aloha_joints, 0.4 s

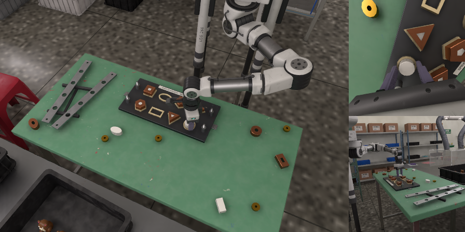R joints -41 96 99 126 -90 -79 -14, 600 -141 37, 0 0 -100, -95 -32 0, 49. Torso joints 615. Base. Camera 1272 -88 1023, -57 -10 -81, -18 98 0
[-0.711, 1.682, 1.731, 2.205, -1.563, -1.377, -0.242, 0.44, 0.615, 0.000, 0.000, 0.000]

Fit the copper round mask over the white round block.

[-0.784, 1.731, 1.635, 2.233, -1.657, -1.424, -0.217, 0.54, 0.618, 0.000, 0.000, 0.000]
